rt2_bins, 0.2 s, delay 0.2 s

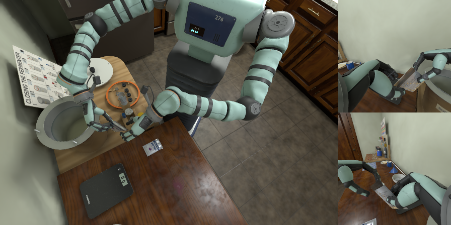R 579 -164 323, -18 69 -71, 97 26 0, 4, tips 13 29 104, 17 45 106, 3 46 105. L 566 -102 327, 18 -67 -71, -98 -17 -9, 32, tips 13 -17 105, 18 -61 105, 4 -62 105. Base. Camera 686 90 868, -42 -13 -90, -44 90 7

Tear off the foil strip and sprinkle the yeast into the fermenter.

0 128 128 128 128 128 128 255 128 128 128 128 128 128 128 128 128 128 128 128 128 128 128 193 128 128 128 128 128 128 128 129 128 128 128 128
